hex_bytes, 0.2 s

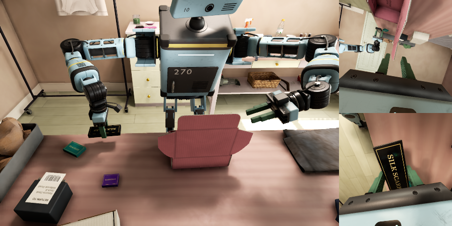R -290 609 656, 0 100 -1, 13 -1 -99, 57. L 288 403 516, -93 37 -7, 9 4 -99, 31. Base. Camera 687, 1 61 79, 100 -1 0

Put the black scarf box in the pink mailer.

81B7FC6F5800800800837800800800800800800B87800800800
